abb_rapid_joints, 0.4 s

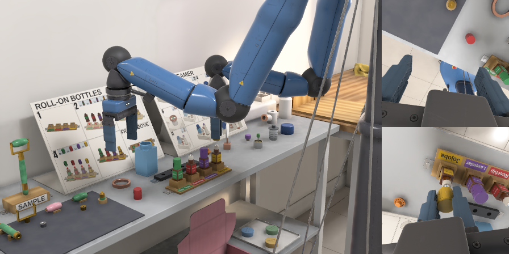R joints -26 1 106 0 -106 -165, 401 -58 130, 0 0 -100, -20 98 0, 23. L joints 12 18 97 0 -115 -12, 523 310 206, 0 0 -100, 0 -100 0, 94. Torso joints 818. Base. Camera -252 1427 681, 43 -85 -31, -90 -45 -1
T_ROB_R: MoveAbsJ [-26.2,0.8,105.5,-0.1,-106.4,-165.3], vmax, fine, tool0;
T_ROB_R: g_MoveTo 22.8;
T_ROB_L: MoveAbsJ [11.9,18.2,96.8,0.0,-115.0,-11.9], vmax, fine, tool0;
T_ROB_L: g_MoveTo 94.0;
Set_torso [818.4];
Set_base [0.0,0.0,0.0];

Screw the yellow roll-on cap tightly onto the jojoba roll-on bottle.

T_ROB_R: MoveAbsJ [-26.7,0.8,104.1,-0.3,-105.0,-166.1], vmax, fine, tool0;
T_ROB_R: g_MoveTo 0.0;
Set_base [0.0,-0.1,0.0];
